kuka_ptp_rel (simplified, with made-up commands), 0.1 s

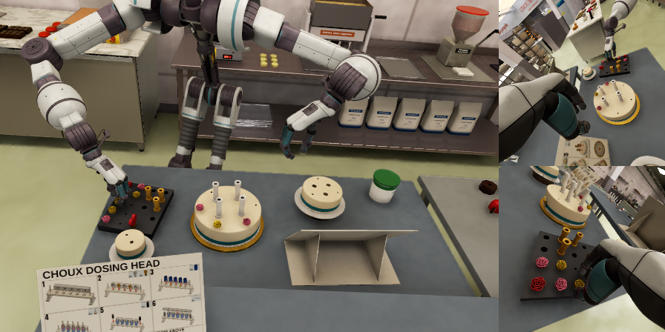R joints 82 42 -89 99 80 -40 -23, 633 -37 64, -1 0 -100, 26 97 0, 30, tips 21 33 154, 29 83 154, 6 83 154. L joints -16 72 50 111 103 -76 -38, 492 562 374, 0 0 -100, -71 71 0, 28, tips 21 -34 153, 30 -82 155, 6 -82 155. Torso joints 494. Base. Camera 1443 704 1021, -76 -23 -61, -35 93 8

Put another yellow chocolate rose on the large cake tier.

R: PTP_REL {A1 0.08, A2 -0.23, A3 -0.70, A4 -0.48, A5 0.20, A6 0.62, A7 -0.20}
R: GRIP(29.9)
L: PTP_REL {A1 -0.05, A2 0.03, A3 -0.17, A4 -0.08, A5 -0.01, A6 0.10, A7 -0.07}
L: GRIP(28.1)
